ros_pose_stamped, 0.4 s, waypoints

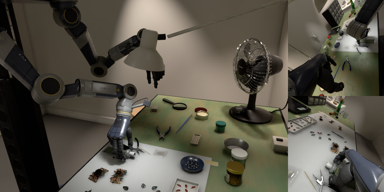R 450 -5 19, 17 0 -99, -5 -100 -1, 44, tips 15 17 125, 24 77 125, 6 76 125, -10 41 60, -22 40 55. L 446 300 208, 0 0 -100, -71 71 0, 39, tips 15 -9 124, 15 -84 125, 7 -43 74, -10 -40 67, -22 -39 60. Camera 811 -621 518, -38 85 -35, 92 40 -4
right_pose: {position: {x: 0.4502, y: -0.0047, z: 0.0192}, orientation: {x: -0.996, y: 0.027, z: -0.086, w: 0.001}}
right_gripper: {position: 0.0444}
right_thumb: {thumb_x: 0.0152, thumb_y: 0.0169, thumb_z: 0.1249}
right_index: {index_x: 0.0238, index_y: 0.0768, index_z: 0.1249}
right_middle: {middle_x: 0.0063, middle_y: 0.0759, middle_z: 0.1249}
right_ring: {ring_x: -0.0098, ring_y: 0.0412, ring_z: 0.0603}
right_little: {little_x: -0.0217, little_y: 0.0398, little_z: 0.0554}
left_pose: {position: {x: 0.4459, y: 0.3002, z: 0.2076}, orientation: {x: 0.383, y: -0.924, z: 0.002, w: 0.001}}
left_gripper: {position: 0.0394}
left_thumb: {thumb_x: 0.0147, thumb_y: -0.0092, thumb_z: 0.1241}
left_index: {index_x: 0.0153, index_y: -0.0840, index_z: 0.1255}
left_middle: {middle_x: 0.0066, middle_y: -0.0432, middle_z: 0.0740}
left_ring: {ring_x: -0.0098, ring_y: -0.0397, ring_z: 0.0665}
left_little: {little_x: -0.0216, little_y: -0.0392, little_z: 0.0602}

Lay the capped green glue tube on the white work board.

right_pose: {position: {x: 0.4489, y: -0.0077, z: 0.0446}, orientation: {x: -0.996, y: 0.018, z: -0.086, w: 0.002}}
right_gripper: {position: 0.0438}
right_thumb: {thumb_x: 0.0152, thumb_y: 0.0172, thumb_z: 0.1239}
right_index: {index_x: 0.0238, index_y: 0.0760, index_z: 0.1252}
right_middle: {middle_x: 0.0063, middle_y: 0.0757, middle_z: 0.1249}
right_ring: {ring_x: -0.0098, ring_y: 0.0402, ring_z: 0.0653}
right_little: {little_x: -0.0217, little_y: 0.0398, little_z: 0.0575}
left_pose: {position: {x: 0.4459, y: 0.3002, z: 0.2075}, orientation: {x: 0.383, y: -0.924, z: 0.002, w: 0.001}}
left_gripper: {position: 0.0392}
left_thumb: {thumb_x: 0.0146, thumb_y: -0.0092, thumb_z: 0.1241}
left_index: {index_x: 0.0154, index_y: -0.0842, index_z: 0.1255}
left_middle: {middle_x: 0.0066, middle_y: -0.0432, middle_z: 0.0739}
left_ring: {ring_x: -0.0099, ring_y: -0.0398, ring_z: 0.0664}
left_little: {little_x: -0.0215, little_y: -0.0391, little_z: 0.0601}
